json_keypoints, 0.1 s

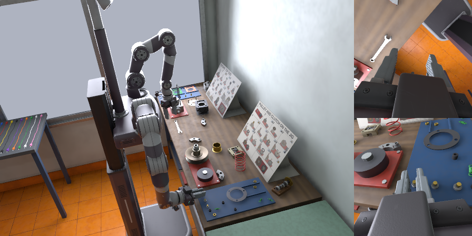R 270 -342 37, 92 25 -31, 26 -97 -1, 16. L 235 188 220, 1 0 -100, -87 -50 -1, 57. Base. Camera 31 -1407 1188, 13 84 -53, 97 -22 -11
{"right": {"points": [159.9, -371.1, 73.1, 265.7, -324.4, 36.7, 274.8, -358.8, 36.4]}, "left": {"points": [234.3, 188.2, 339.7, 201.6, 168.5, 219.5, 268.9, 207.0, 219.9]}, "base": [0.0, 0.0, 0.000]}

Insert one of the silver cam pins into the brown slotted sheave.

{"right": {"points": [159.2, -370.9, 73.3, 265.4, -325.7, 36.8, 273.7, -357.2, 36.5]}, "base": [-0.1, 0.0, 0.000]}
